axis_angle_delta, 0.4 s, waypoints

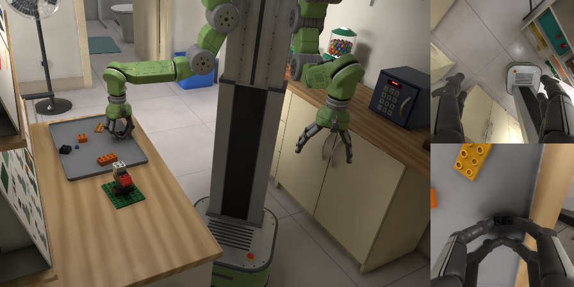R 226 -448 23, 0 0 -100, -77 64 0, 25, tips 18 -19 146, 18 23 147, -18 6 142, -18 -5 142. L 354 292 205, 0 0 -100, 0 -100 0, 126, tips 18 74 147, 18 -74 147, -18 -74 147, -18 74 147. Base. Camera 1341 169 781, -83 -18 -53, -25 96 7

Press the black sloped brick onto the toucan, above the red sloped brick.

right position: 1.8 0.7 3.3; rotation: 0.79 -0.61 -0.04 0.7; gripper: 1.0; thumb: 0.0 2.9 -1.5; index: 0.0 -4.1 -2.2; middle: 0.0 -2.4 -1.5; ring: 0.0 2.4 -1.5
left position: 0.1 0.0 0.0
base: 0.0 0.0 0.0
